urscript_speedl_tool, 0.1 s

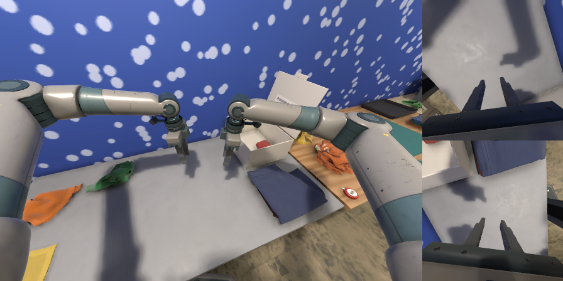R 66 475 430, -10 99 1, -6 0 -100, 44. L -117 476 441, 11 99 -1, 5 0 100, 44. Base. Head 3 40. Camera 703, 0 65 76, 100 0 0

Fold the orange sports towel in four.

speedl(in_tool([0.000, 0.000, 0.000, 0.00, 0.00, 0.00]), a=5) # right
rq_move(167) # right
speedl(in_tool([0.000, 0.000, 0.000, 0.00, 0.00, 0.00]), a=5) # left
rq_move(168) # left
set_base([-0.154, 0.270, 0.21])
set_head([0.00, 0.00])
